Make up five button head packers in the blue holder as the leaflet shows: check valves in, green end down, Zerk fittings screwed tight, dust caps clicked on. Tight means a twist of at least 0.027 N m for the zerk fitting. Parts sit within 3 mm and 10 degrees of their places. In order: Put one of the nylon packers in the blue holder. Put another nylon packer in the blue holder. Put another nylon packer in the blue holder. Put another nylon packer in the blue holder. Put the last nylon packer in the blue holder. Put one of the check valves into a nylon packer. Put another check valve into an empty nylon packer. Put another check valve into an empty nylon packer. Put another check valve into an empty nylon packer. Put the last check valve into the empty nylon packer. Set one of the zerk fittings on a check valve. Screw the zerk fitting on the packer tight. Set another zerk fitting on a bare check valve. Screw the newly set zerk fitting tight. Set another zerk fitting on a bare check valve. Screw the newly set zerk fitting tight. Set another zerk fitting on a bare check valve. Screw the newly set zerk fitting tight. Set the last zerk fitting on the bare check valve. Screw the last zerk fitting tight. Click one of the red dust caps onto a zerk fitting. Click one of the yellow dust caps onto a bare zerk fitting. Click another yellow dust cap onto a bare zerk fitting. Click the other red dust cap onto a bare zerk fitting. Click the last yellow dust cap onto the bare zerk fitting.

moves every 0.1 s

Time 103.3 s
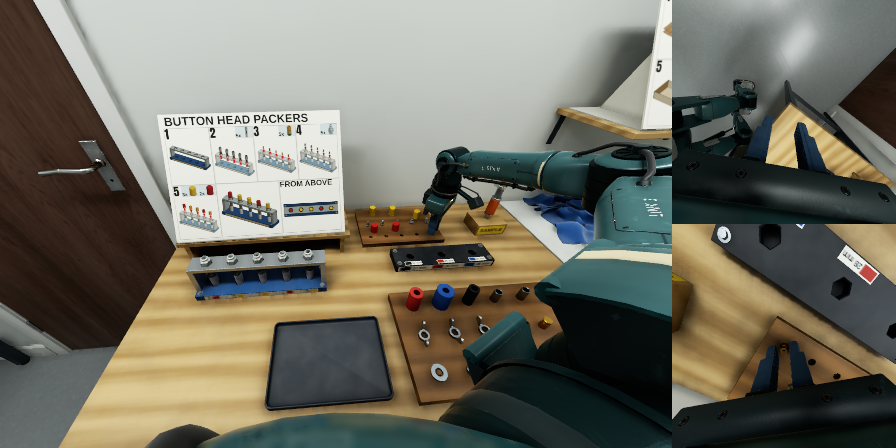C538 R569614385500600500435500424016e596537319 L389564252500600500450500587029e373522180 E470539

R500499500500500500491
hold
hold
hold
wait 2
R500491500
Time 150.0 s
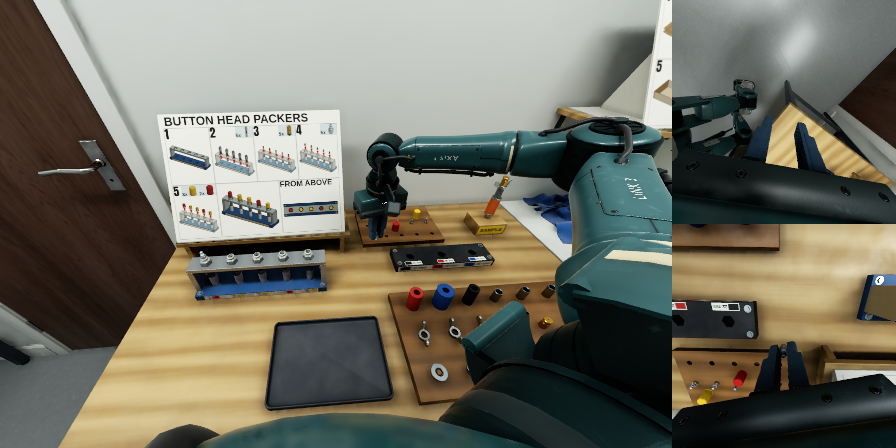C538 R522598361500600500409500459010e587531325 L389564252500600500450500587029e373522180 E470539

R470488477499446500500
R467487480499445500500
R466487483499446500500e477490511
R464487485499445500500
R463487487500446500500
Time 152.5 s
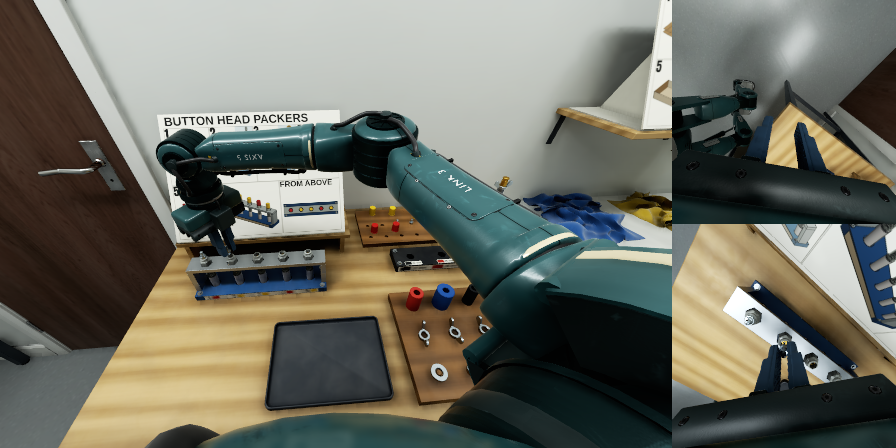C538 R440590341499600500555500584010e515531332 L389564252500600500450500587029e373522180 E470539

R501508501
R501504500
hold
hold
R500497501500500499500
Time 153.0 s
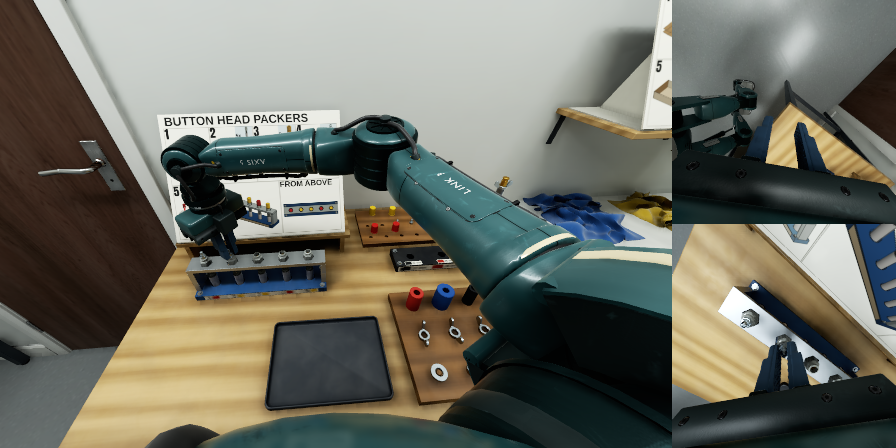C538 R441592341499600500555500583010e516532332 L389564252500600500450500587029e373522180 E470539

R500494501
R500491500
R500492500
R500495500
hold
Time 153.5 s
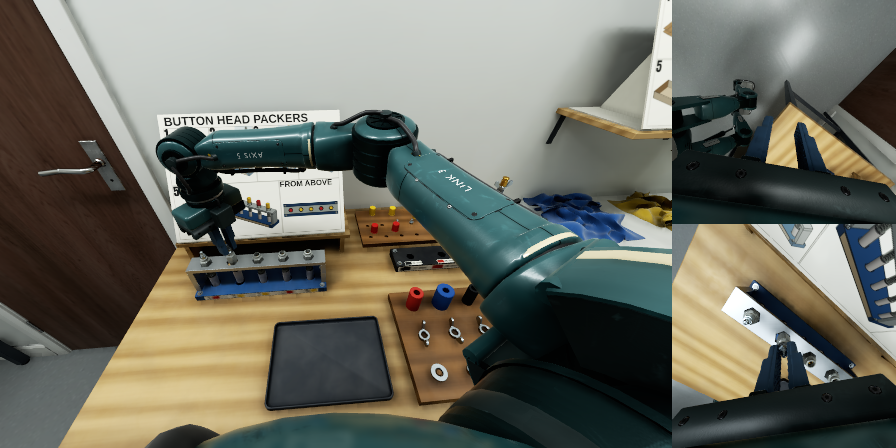C538 R441589341500600500555500583010e515530332 L389564252500600500450500587029e373522180 E470539

hold
hold
R500501500
R499503499
R499504499
R500504500
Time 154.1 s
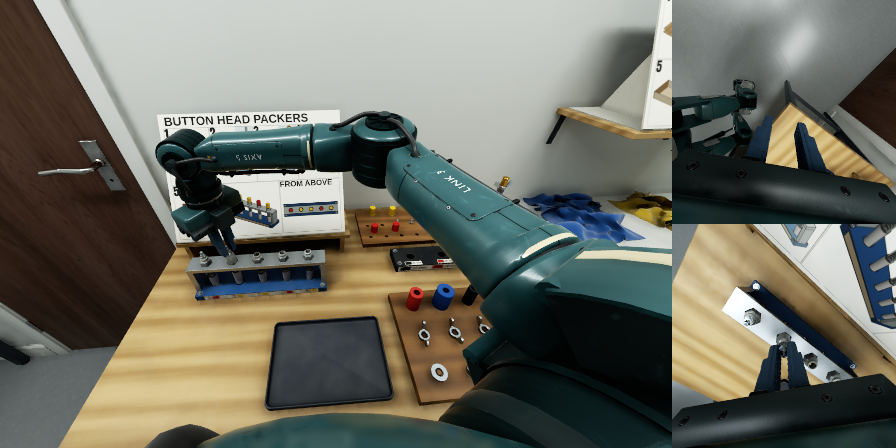C538 R440590341500600500555500584010e515531332 L389564252500600500450500587029e373522180 E470539

R500504500
R500505500
R500505500
R500504500
R500502500
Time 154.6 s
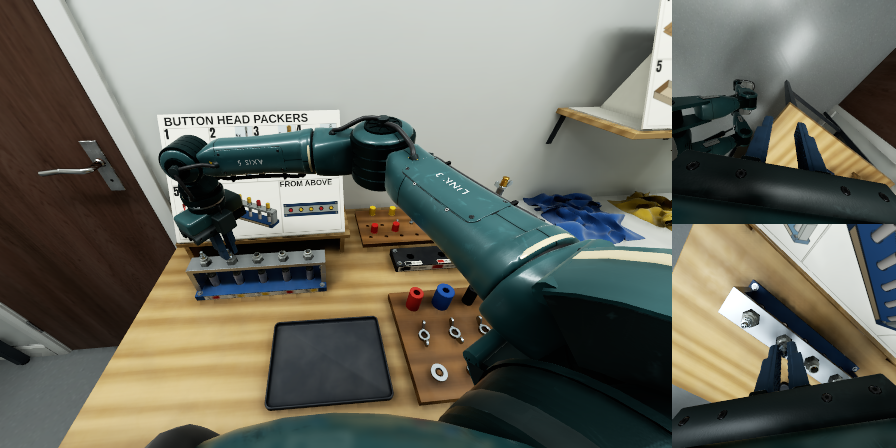C538 R440592341500600500555500583010e515532332 L389564252500600500450500587029e373522180 E470539

hold
hold
R500501500500510500500
R500501500500529500500
R500501500501543501500
R500501500501547501500
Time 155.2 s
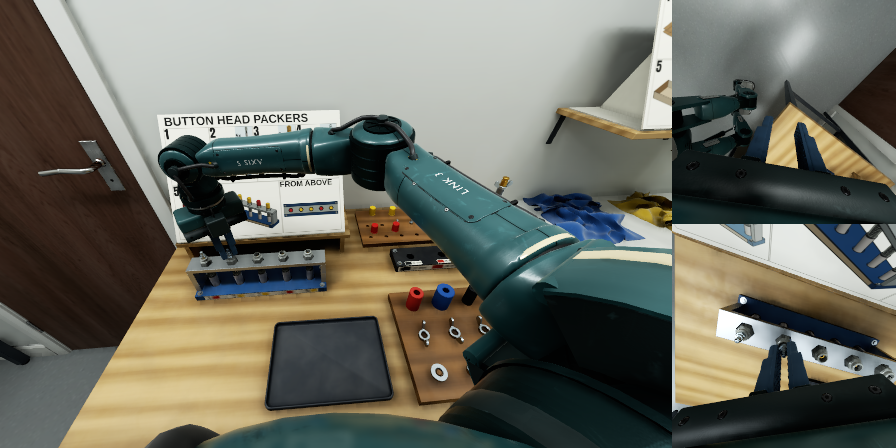C538 R440592340500600500586500550010e515532332 L389564252500600500450500587029e373522180 E470539

R500501501501548501500
R500501501501548501500
R500501500501548501500
R500501500501548501500
R500501500501548502500
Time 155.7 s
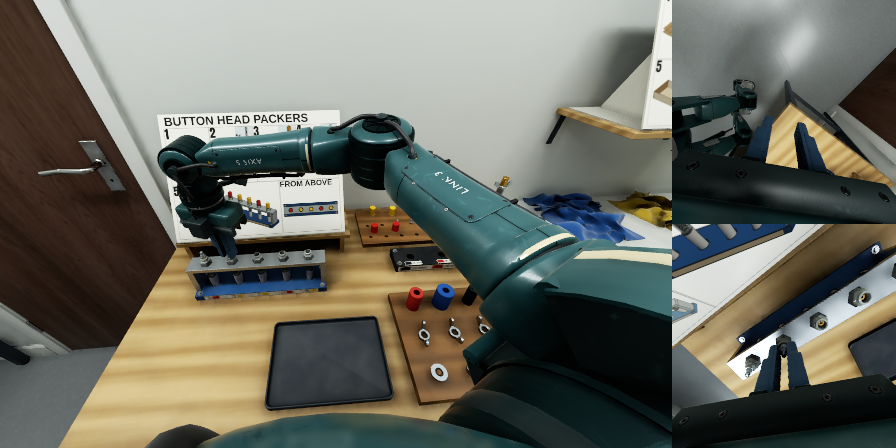C538 R440592340501600500593499463010e514531332 L389564252500600500450500587029e373522180 E470539

R500501501501548502500
R500500501501547501500
R500500500501547501500
R500501500501548501500
R500501500501548501500
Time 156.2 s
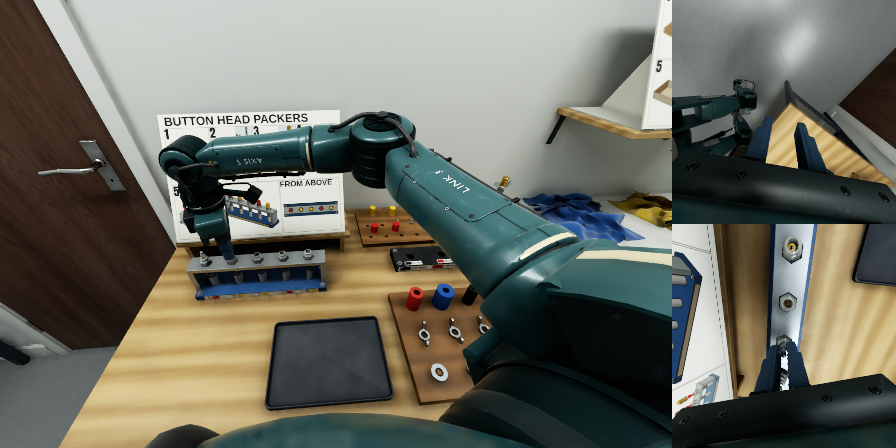C538 R440592341500600500528500404010e515531332 L389564252500600500450500587029e373522180 E470539

R500501501501547501500
R500500501501546501500
R500500500501547501500
R500500500501548501500
R500500500501547501500
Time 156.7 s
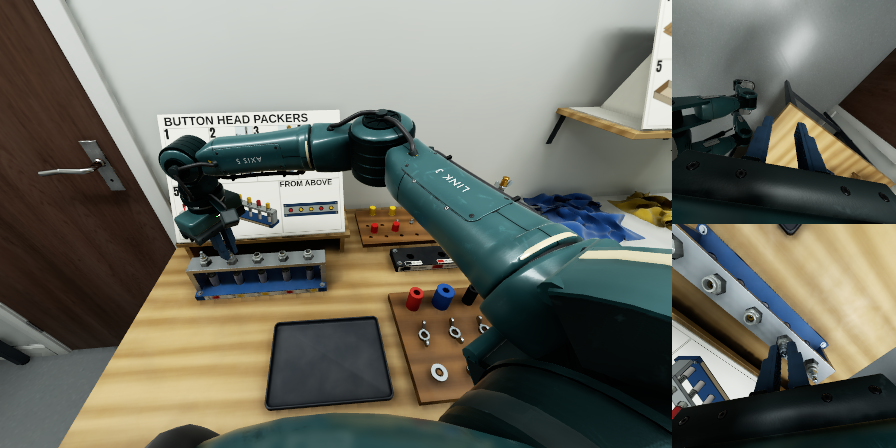C538 R440593340500600499443500418010e514530332 L389564252500600500450500587029e373522180 E470539

R500501500501547501500
R500501500501547501500
R500500500501548501500
R500500500501547501500
R500501500501547501500
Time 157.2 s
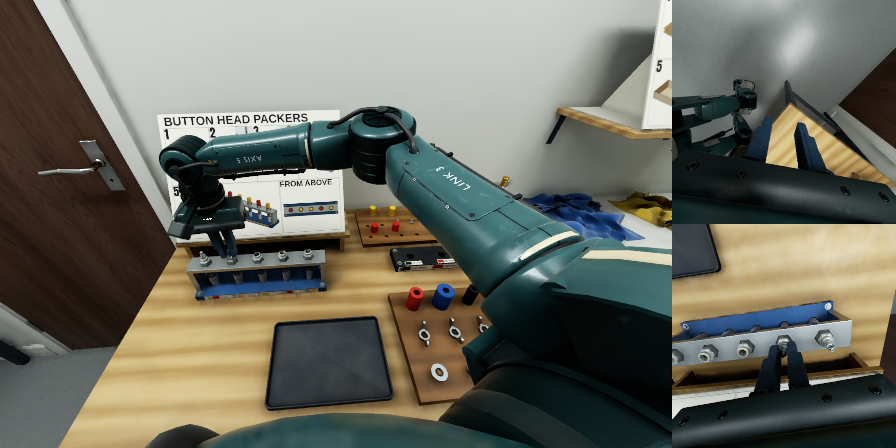C538 R440593340500600500400500493010e514529331 L389564252500600500450500587029e373522180 E470539

R500501500501547501500
R500500500501547501500
R500500500501548501500
R500501501501548501500
R500501501501547501500
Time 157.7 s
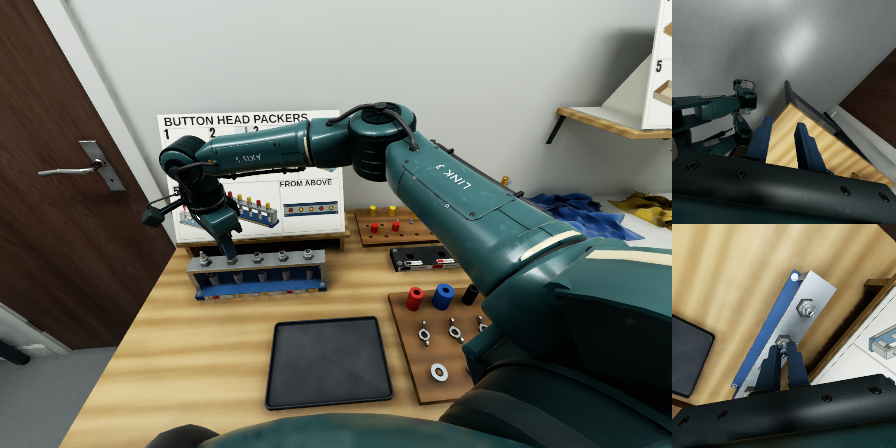C538 R440593341500600500433500574010e514528331 L389564252500600500450500587029e373522180 E470539

R500500500501547501500
R500500500501547501500
R500501500500533501500
R500500501500514501500
hold
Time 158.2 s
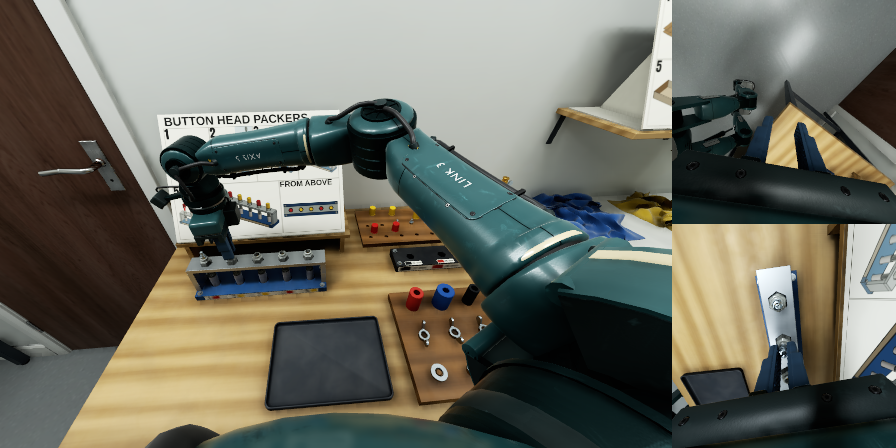C538 R440593340500600500483500598010e514527331 L389564252500600500450500587029e373522180 E470539

hold
R500501500500500500514
R500501500500500500506
hold
R500500500
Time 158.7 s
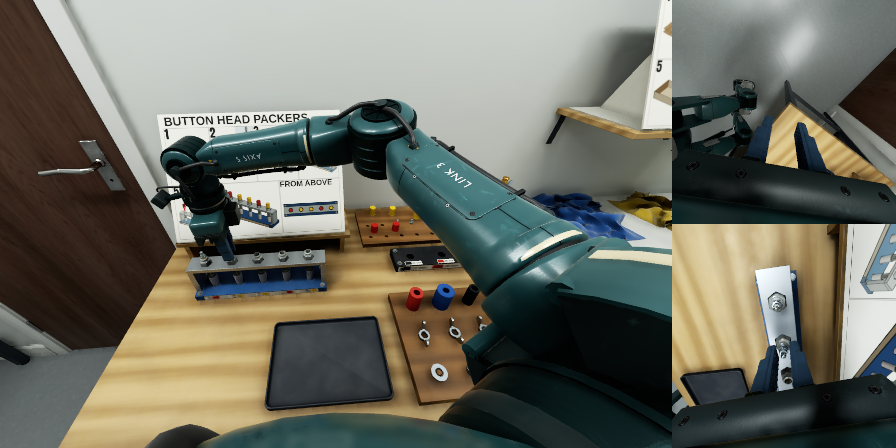C538 R440593341500600499483501599016e514527331 L389564252500600500450500587029e373522180 E470539

R500500500500493500500
R500500500500471499500
R500500500500451499500
R499500500499444499500
R500500500499443498500
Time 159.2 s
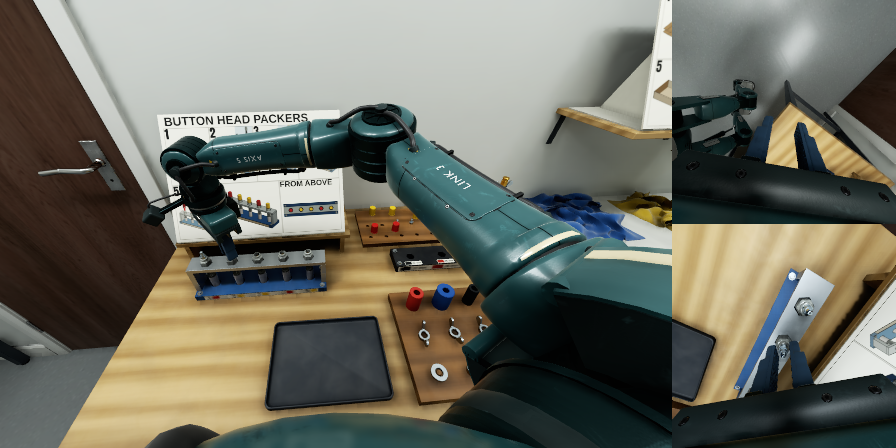C538 R440593341500600500422500562016e514528331 L389564252500600500450500587029e373522180 E470539

R500500500499442498500
R500500500499443499500
R500500500499442499500
R500500500499442499500
R500500500499443499500
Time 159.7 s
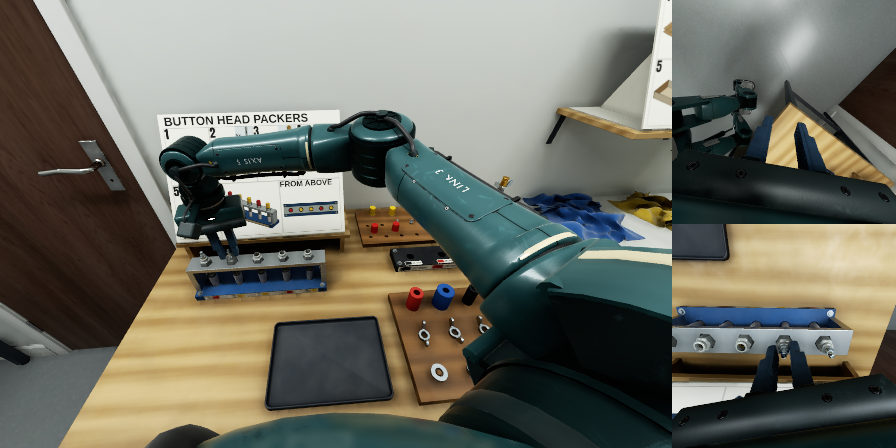C538 R440593341500600500409500459016e515530332 L389564252500600500450500587029e373522180 E470539

R500500500499443499500
R500500500499443499500
R500500500499442499500
R500500500499442499500
R500500500499442499500
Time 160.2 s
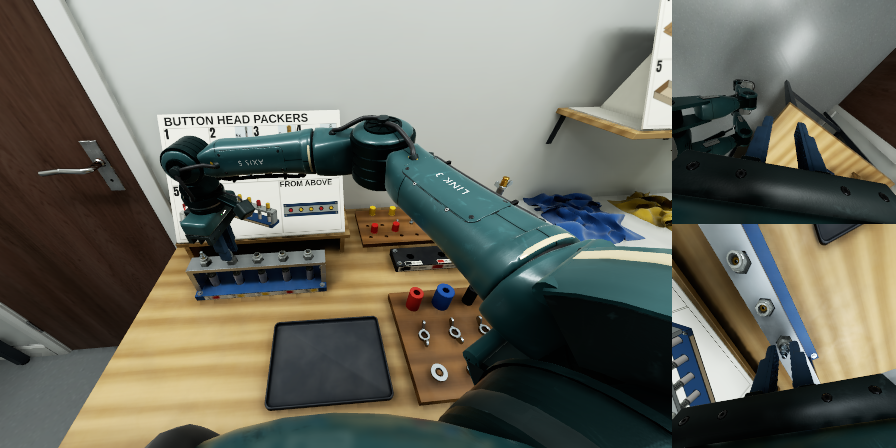C538 R440593341500600500494500400016e515532332 L389564252500600500450500587029e373522180 E470539

R500500500499443499500
R500500499499442498500
R500500499499442498500
R499500500499442499500
R499500500499443499500
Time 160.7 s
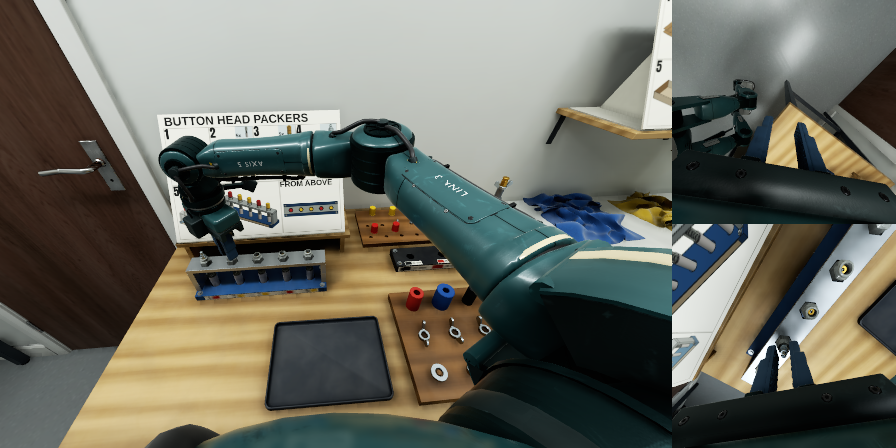C538 R440593341500600500586500449016e515533332 L389564252500600500450500587029e373522180 E470539

R500501500499443499500
R500501500499443499500
R500500500499442499500
R500499500499443498500
R500500500499450498490
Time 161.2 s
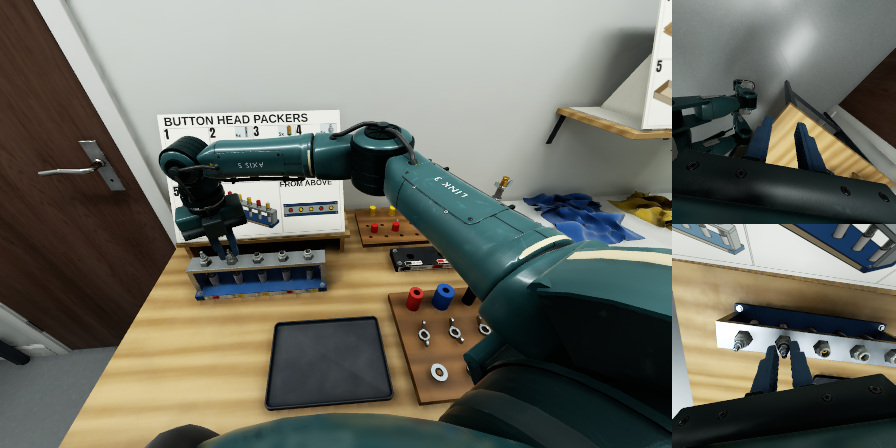C538 R440593341501600500586500551016e515534332 L389564252500600500450500587029e373522180 E470539

R500500500499471499500
hold
hold
R500500500
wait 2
R500500500501524501500e500495500
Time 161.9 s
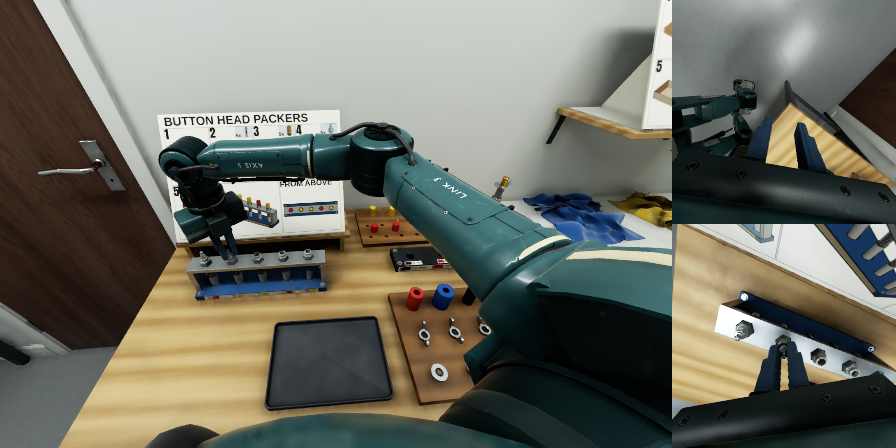C538 R440593341501600500577500564010e515535332 L389564252500600500450500587029e373522180 E470539

R500500500501548501500
R500500500501557502500
R500500500501557502500
R500500500501558501500
R500500500501558501500
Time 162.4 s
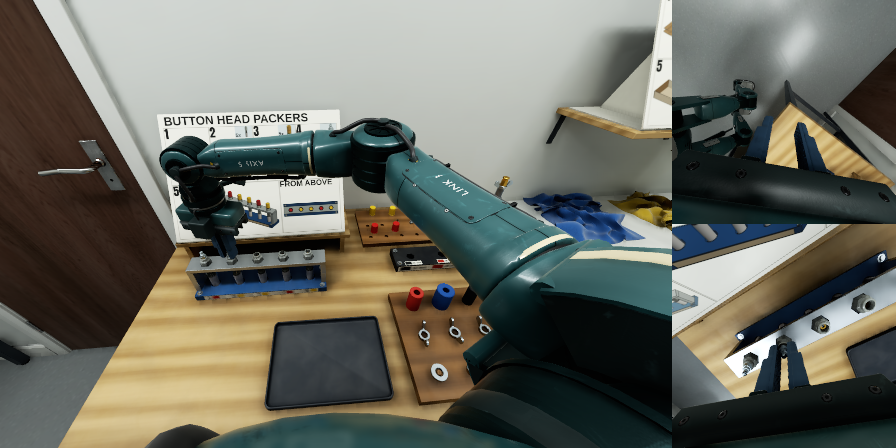C538 R440593340500600499595500469010e515533332 L389564252500600500450500587029e373522180 E470539

R500500500502557501500
R500500500501558501500
R500500500501558501500
R500500500501558501500
R500500500502557501500
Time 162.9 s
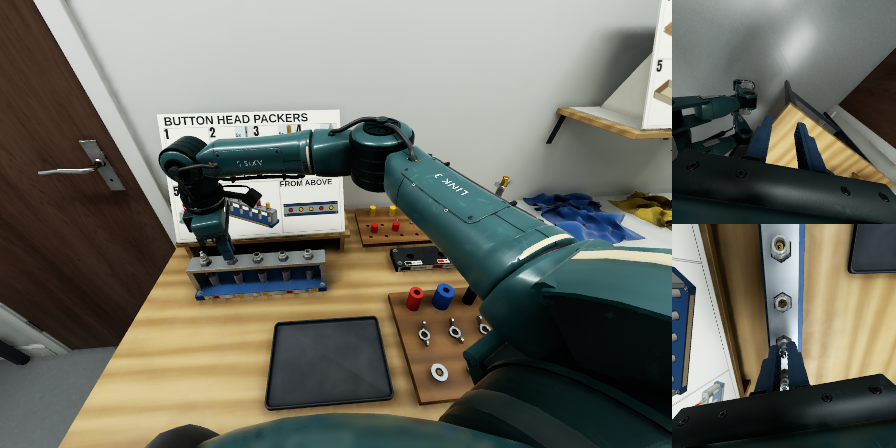C538 R440593340501600499516499401010e515532332 L389564252500600500450500587029e373522180 E470539

R500500500502558501500e500493499
R500500500502557502500
R500500500501558502500
R500500500501557501500
R500500500501558501500
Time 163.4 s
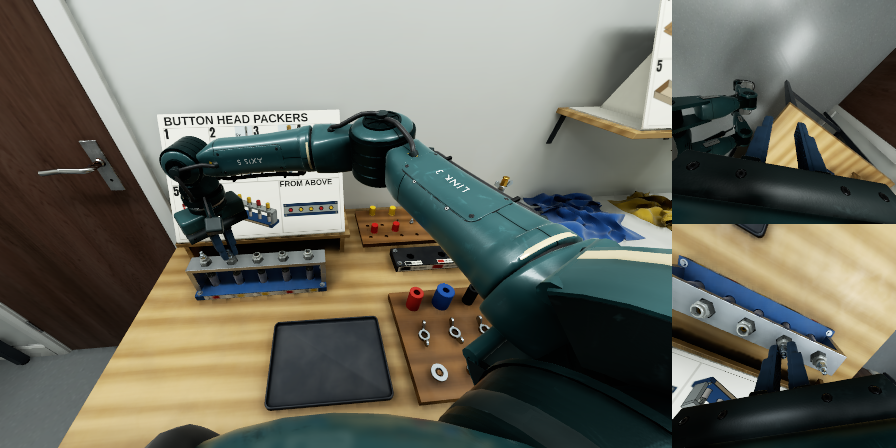C538 R440593340500600500420500440010e514530332 L389564252500600500450500587029e373522180 E470539

R500500500501558501500
R500500500501558501500
R500500500501558501500
R500500500501558501500
R500500501502557501500
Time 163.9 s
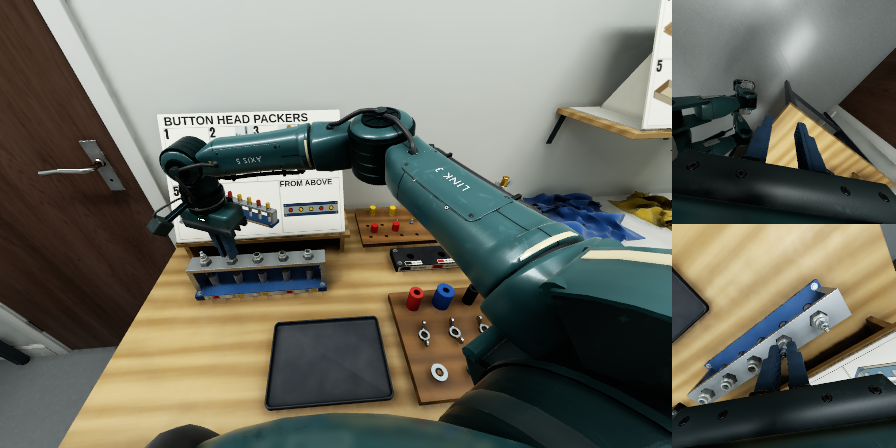C538 R440593340501600499410501544010e514529331 L389564252500600500450500587029e373522180 E470539

R500500501502558501500
R500500500501557502500
R500500500501553502500
R500500501501533501500e499494499
R500500501500512500514
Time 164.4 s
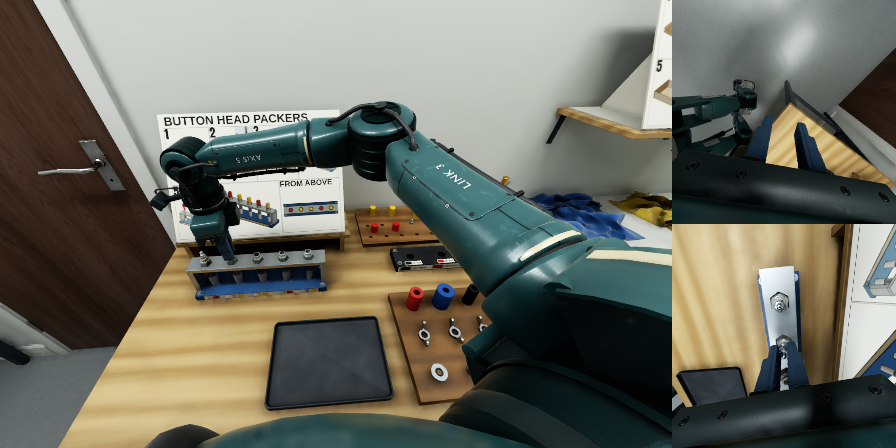C538 R440593340500600500481500598010e514527331 L389564252500600500450500587029e373522180 E470539

R500500501500502500506
hold
hold
hold
hold
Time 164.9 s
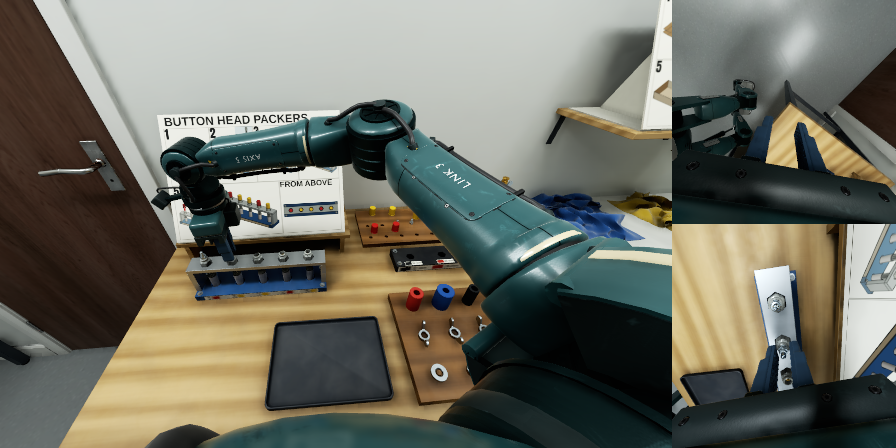C538 R440593341500600500483500599016e514527331 L389564252500600500450500587029e373522180 E470539

R500500499500496500500
R500500499500476499500
R500500500499455499500
R500500500499445499500
R500500500499443499500
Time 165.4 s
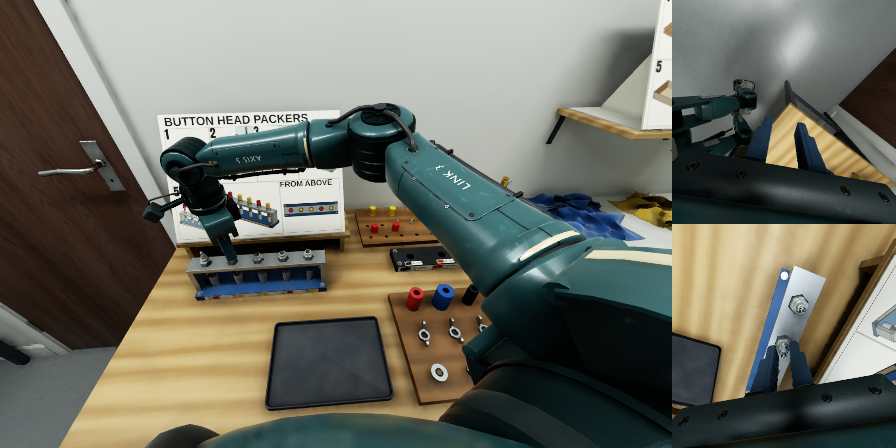C538 R440593341500600500432500573016e514528331 L389564252500600500450500587029e373522180 E470539

R500500500499443499500
R500500500499443499500
R500500500499443499500
R500500500499442499500
R500500500500442499500
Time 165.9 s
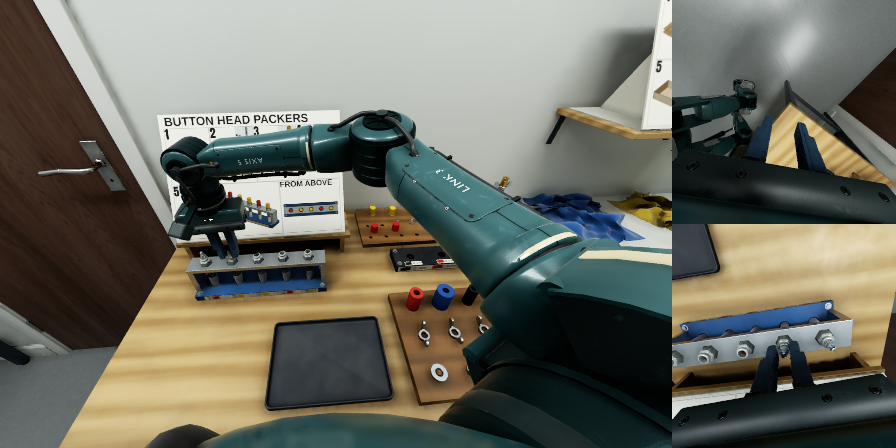C538 R440593341500600499403500475016e515530332 L389564252500600500450500587029e373522180 E470539

R500500500500442499500
R500500499499442498500
R500501499499442498500
R499501500499442499500
R500500501499442499500
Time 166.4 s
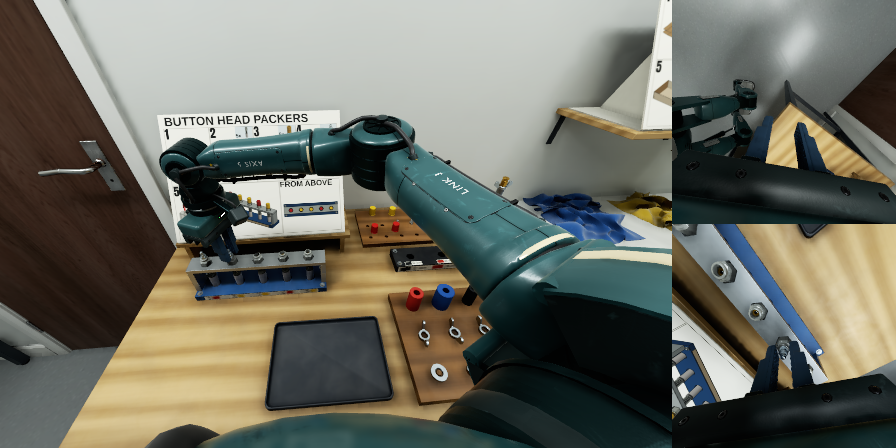C538 R440593341500600500478500403016e515532332 L389564252500600500450500587029e373522180 E470539

R500499500499442499500
R500500499499443499500
R500500500499442498500
R500500500499443498500
R500500500499443499500
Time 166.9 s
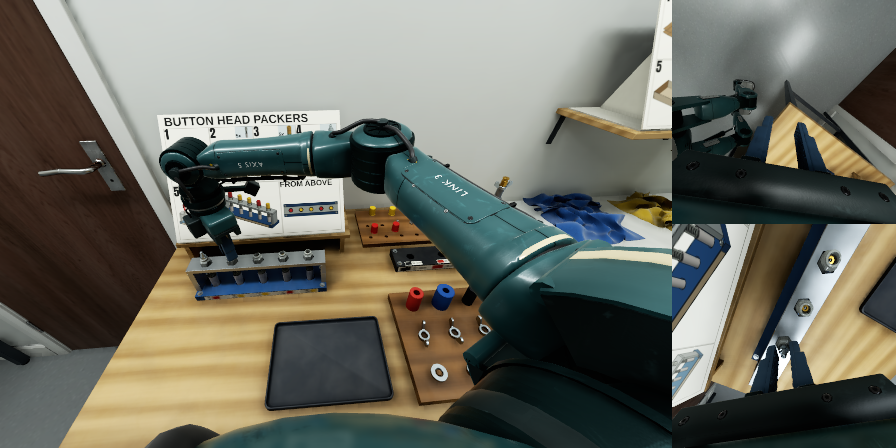C538 R440593341501600500576500435016e515533332 L389564252500600500450500587029e373522180 E470539

R500500500499442499500
R500500500499442499500
R499500500499442498500
R500500500499443498500
R500500500499446499490
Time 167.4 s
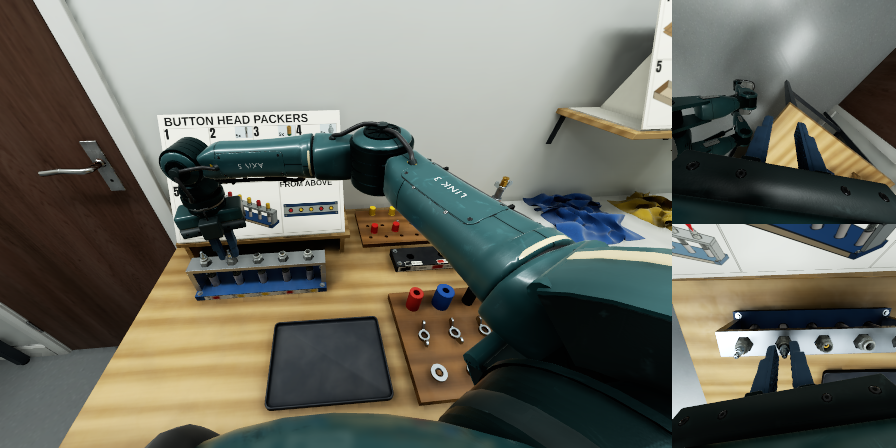C538 R440593341500600500592500538016e515534332 L389564252500600500450500587029e373522180 E470539

R500500500499467499500
R500500500500488500500
R500500500500498500500
hold
hold
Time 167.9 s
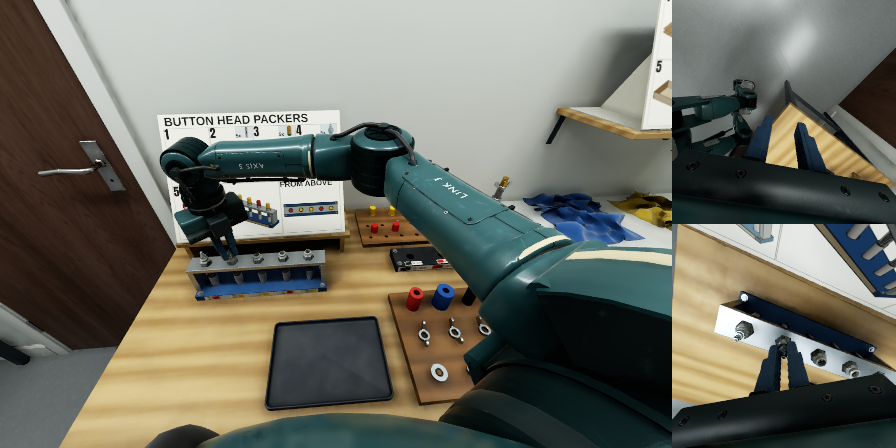C538 R440593341500600500577500564010e515535332 L389564252500600500450500587029e373522180 E470539

R500500500501525500500
R500500500501549501500
R500500500501556502500e501495500
R500500500501556502500
R500500500501558501500
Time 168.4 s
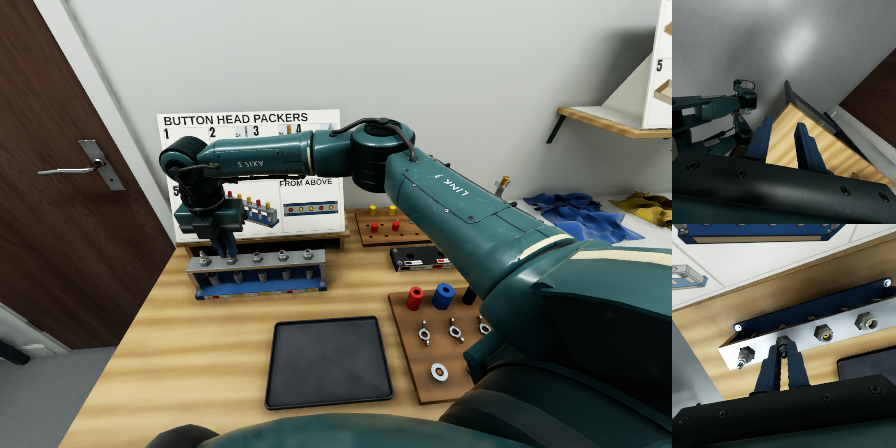C538 R440593341500600500600500490010e515533332 L389564252500600500450500587029e373522180 E470539

R500500500501558501500
R500500500501557501500
R500500500501557502500
R500500500501556502500
R500500500501558501500
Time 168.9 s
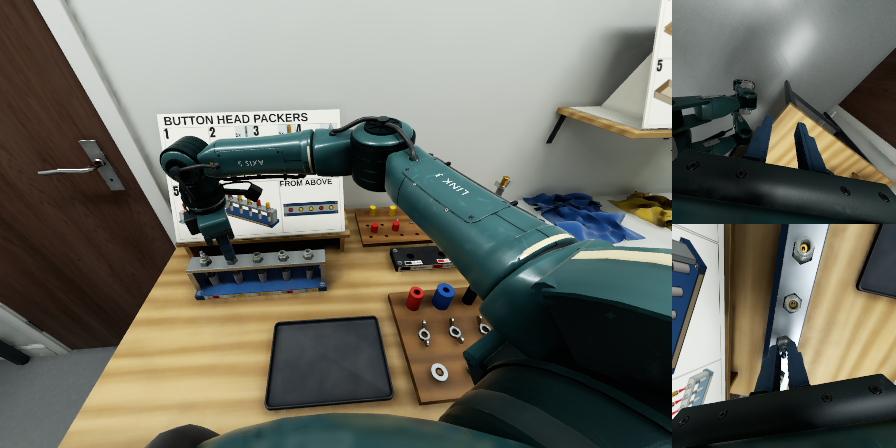C538 R440593341500600499537499407010e515532332 L389564252500600500450500587029e373522180 E470539

R500500500501558501500
R500500500502558501500
R500500500502558501500
R500500500501558501500e499494499
R500500500501557501500
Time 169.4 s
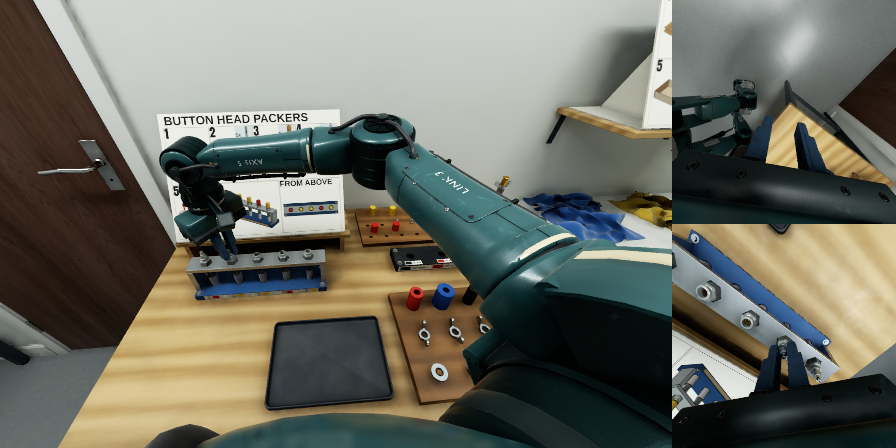C538 R440593340500600500434500425010e515531332 L389564252500600500450500587029e373522180 E470539

R500500500501557501500
R500500501501557501500
R500500501501558501500
R500500501502557501500
R500500501502557501500
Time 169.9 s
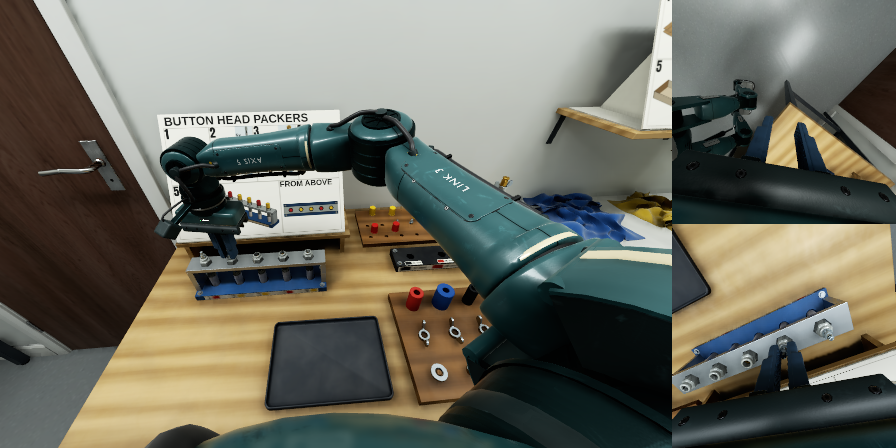C538 R440593341500600500403500524010e514529332 L389564252500600500450500587029e373522180 E470539

R500500500501557501500
R500500501501558501500
R500500501501557501500
R500500501501553501500
R500500501501534501500
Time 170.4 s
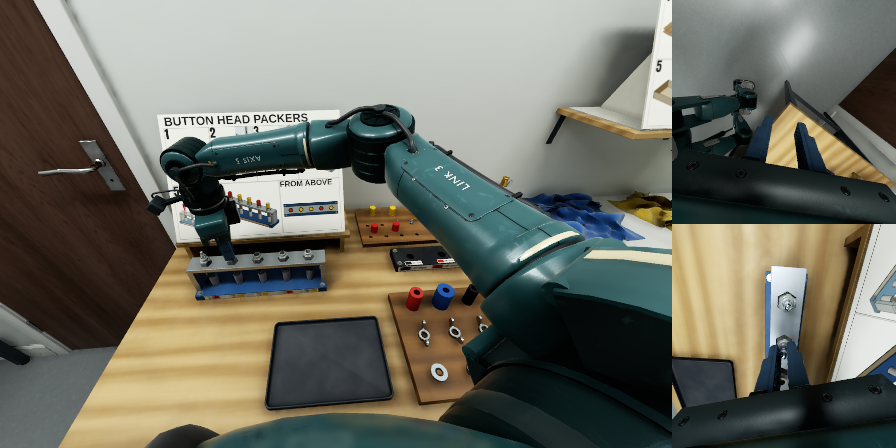C538 R440593341501600499473501596010e514528331 L389564252500600500450500587029e373522180 E470539

R500500501501512501514
R500500501501502500506
hold
hold
R500500499500495500500
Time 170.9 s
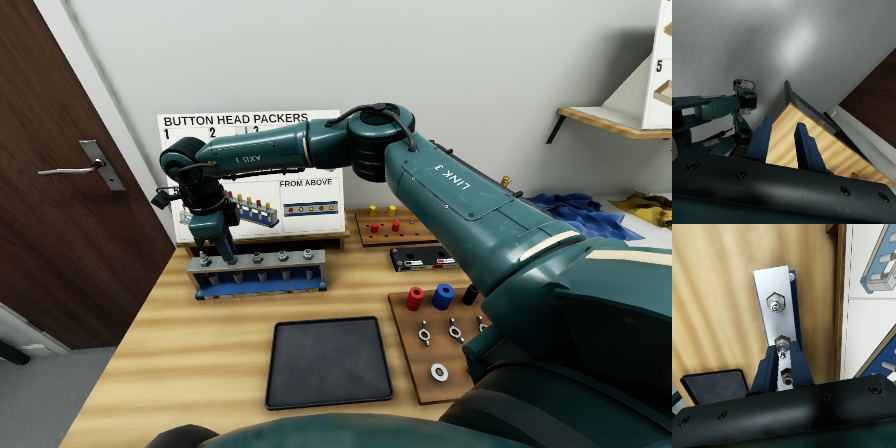C538 R440593341501600500484500599016e514528331 L389564252500600500450500587029e373522180 E470539

R500500499499475500500
R500501500499454499500
R500501500499445499500
R500500500499442499500e499499500
R501500500499442499500
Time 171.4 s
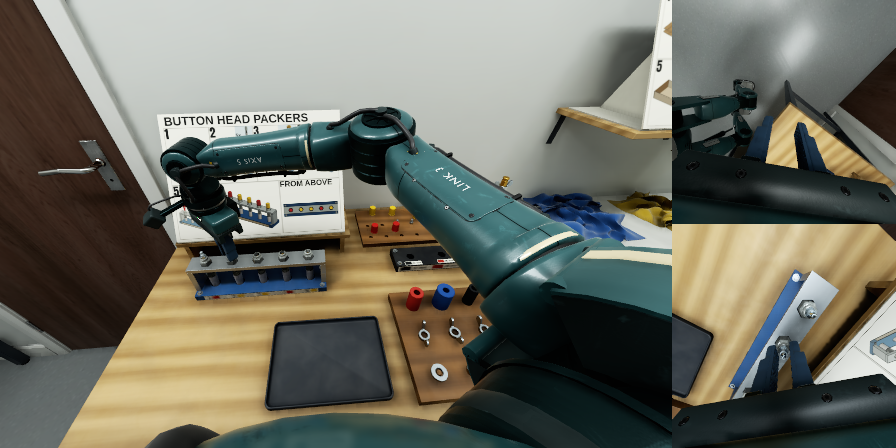C538 R440593341500600500418500557016e514529331 L389564252500600500450500587029e373522180 E470539

R500500499499443499500
R500500500499442498500
R500500500500442498500
R499500500499442499500
R500500500499442499500
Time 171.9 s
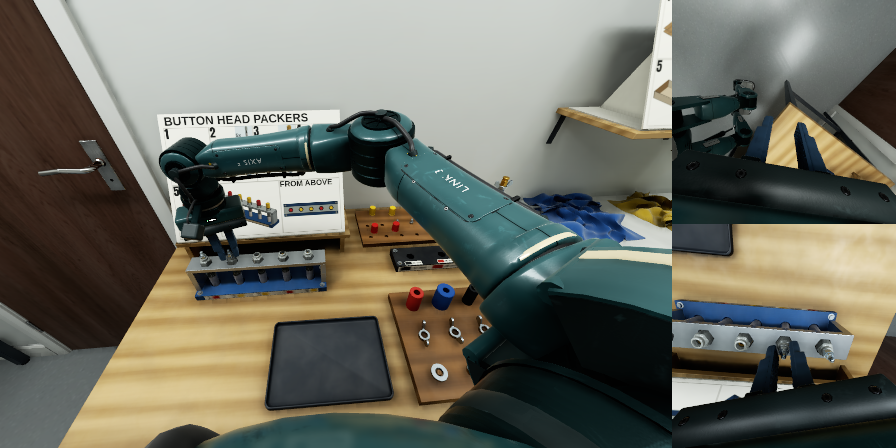C538 R440593341501600500411500453016e514530332 L389564252500600500450500587029e373522180 E470539

R500500500499443499500
R500500500499442499500
R500500500499443499500
R500500500499442499500
R500500500499443499500
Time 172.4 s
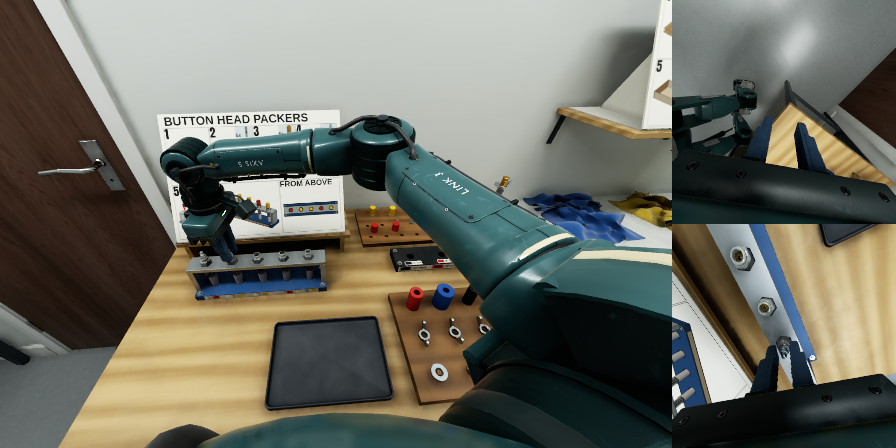C538 R440593341500600500500500400016e515532332 L389564252500600500450500587029e373522180 E470539

R500500500499442498500
R500500499499442498500
R500500499499442499500
R500501500499442499500
R500501500499443499500
